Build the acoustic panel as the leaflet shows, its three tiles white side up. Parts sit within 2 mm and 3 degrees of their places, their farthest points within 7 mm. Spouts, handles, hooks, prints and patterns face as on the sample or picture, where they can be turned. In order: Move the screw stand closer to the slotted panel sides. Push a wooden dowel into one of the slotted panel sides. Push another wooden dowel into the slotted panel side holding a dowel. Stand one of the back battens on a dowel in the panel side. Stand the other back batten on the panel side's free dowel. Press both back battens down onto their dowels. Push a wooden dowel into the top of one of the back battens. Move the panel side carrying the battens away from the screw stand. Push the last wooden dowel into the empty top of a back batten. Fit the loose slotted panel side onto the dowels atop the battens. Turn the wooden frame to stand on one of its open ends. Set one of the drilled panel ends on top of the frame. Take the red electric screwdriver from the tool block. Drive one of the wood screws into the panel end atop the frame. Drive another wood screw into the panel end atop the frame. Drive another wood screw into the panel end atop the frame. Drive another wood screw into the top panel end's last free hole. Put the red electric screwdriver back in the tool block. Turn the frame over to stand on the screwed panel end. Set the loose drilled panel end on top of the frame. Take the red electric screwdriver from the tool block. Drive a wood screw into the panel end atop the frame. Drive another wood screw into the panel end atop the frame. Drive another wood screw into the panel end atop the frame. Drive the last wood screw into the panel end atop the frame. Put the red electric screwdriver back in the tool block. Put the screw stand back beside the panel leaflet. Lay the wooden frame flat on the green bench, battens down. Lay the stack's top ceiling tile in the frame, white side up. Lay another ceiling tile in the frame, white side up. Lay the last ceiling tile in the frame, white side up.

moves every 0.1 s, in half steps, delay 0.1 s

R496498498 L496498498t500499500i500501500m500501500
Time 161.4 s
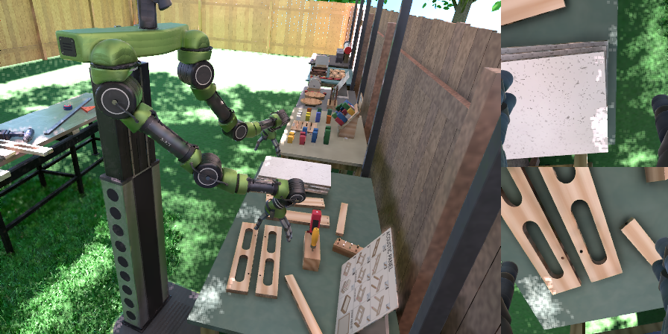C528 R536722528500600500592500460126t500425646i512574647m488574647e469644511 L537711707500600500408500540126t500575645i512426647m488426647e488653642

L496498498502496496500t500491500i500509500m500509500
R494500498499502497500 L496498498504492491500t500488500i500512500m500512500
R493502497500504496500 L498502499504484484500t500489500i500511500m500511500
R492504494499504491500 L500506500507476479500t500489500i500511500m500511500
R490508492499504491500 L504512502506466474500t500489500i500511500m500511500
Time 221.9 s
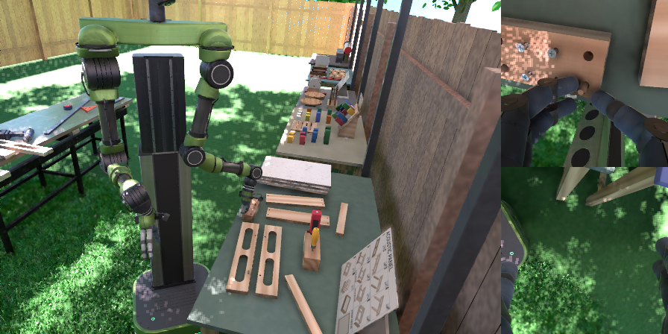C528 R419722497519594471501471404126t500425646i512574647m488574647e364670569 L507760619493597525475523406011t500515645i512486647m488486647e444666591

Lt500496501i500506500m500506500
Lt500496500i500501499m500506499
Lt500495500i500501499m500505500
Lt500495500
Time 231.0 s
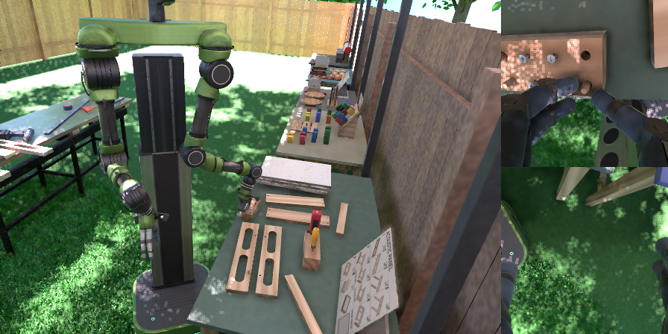C528 R419722497519594471501471404126t500425646i512574647m488574647e364670569 L506759622499597525454522414009t500514645i512487647m488487647e444666590

Lt500496501i500506500m500506500
Lt500497501i500506500m500506500
Lt500502501i500502499m500501499
Lt500499499i500506497m500502498
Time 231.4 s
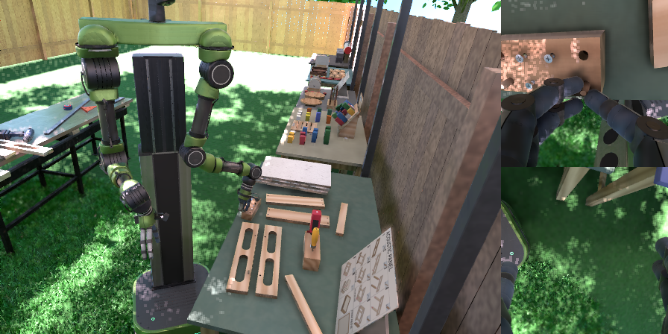C528 R419722497519594471501471404126t500425646i512574647m488574647e364670569 L506760623499597526454522414000t500508645i512490648m488494647e444666590

Lt500494497i500510495m500505497
Lt500491495i500512494m500508496
Lt500492496i500511495
Lt500492497i500511495
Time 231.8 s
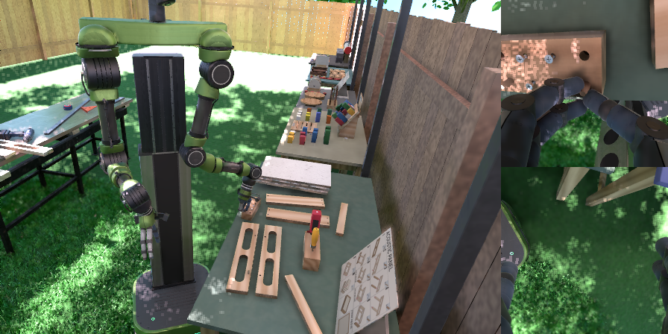C528 R419722497519594471501471404126t500425646i512574647m488574647e364670569 L506760623499597526454523414000t500507643i512491647m488498644e444666590

hold
Lm500503499
hold
hold
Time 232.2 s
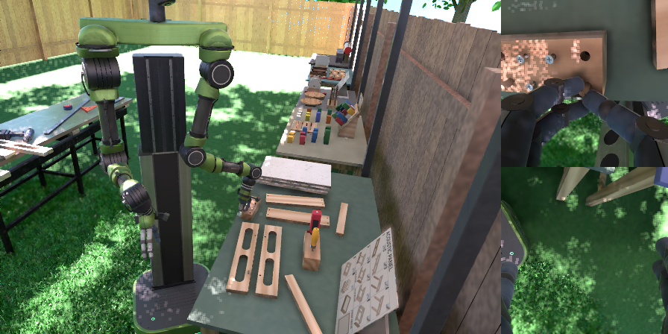C528 R419722497519594471501471404126t500425646i512574647m488574647e364670569 L506760623500597526454523414000t500506643i512491646m488498644e444666590

L501488503
L501470503
L503454497
L508448486499500502500
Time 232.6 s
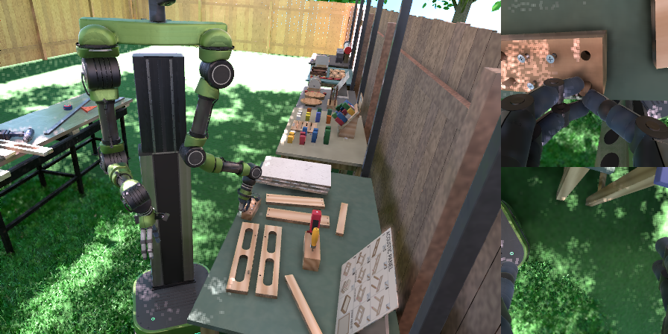C528 R420722497519594471501471404126t500425646i512574647m488574647e364670569 L506758623499597526454523414000t500507644i512491647m488498644e443665590

L523458455498500504500
L542474424498500506500
L554490395498502506500
L558500375497504507500
